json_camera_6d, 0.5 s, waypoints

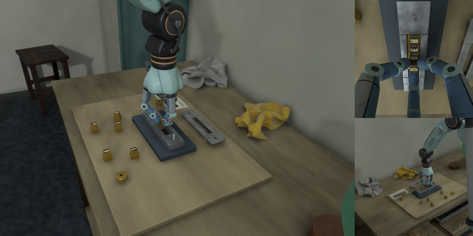R -37 3 706, -4 84 54, 100 5 -1, 13, tips 0 -15 147, 13 7 146, -12 7 145. Base. Camera 449, 5 -84 -53
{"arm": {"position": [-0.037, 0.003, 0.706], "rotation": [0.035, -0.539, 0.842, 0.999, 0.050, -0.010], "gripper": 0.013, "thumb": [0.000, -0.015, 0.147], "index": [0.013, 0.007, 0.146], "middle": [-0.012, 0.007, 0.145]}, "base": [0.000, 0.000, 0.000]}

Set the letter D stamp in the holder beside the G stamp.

{"arm": {"position": [-0.038, 0.008, 0.711], "rotation": [0.041, -0.532, 0.846, 0.999, 0.047, -0.019], "gripper": 0.001, "thumb": [0.000, -0.010, 0.144], "index": [0.008, 0.002, 0.143], "middle": [-0.007, 0.005, 0.142]}, "base": [0.000, 0.000, 0.000]}
